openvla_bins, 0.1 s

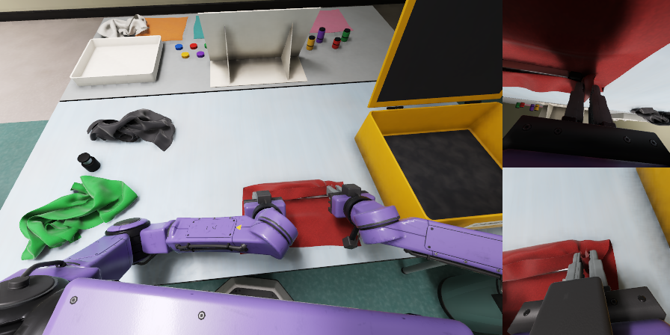R 239 69 642, -6 -21 98, 100 -7 5, 14. L 23 85 631, -9 -20 98, -99 7 -8, 14. Base. Head 6 57. Camera 614, 0 -54 -84

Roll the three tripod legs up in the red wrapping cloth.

128 128 128 128 128 128 55 128 128 128 127 128 128 54 128 128 128 128 128
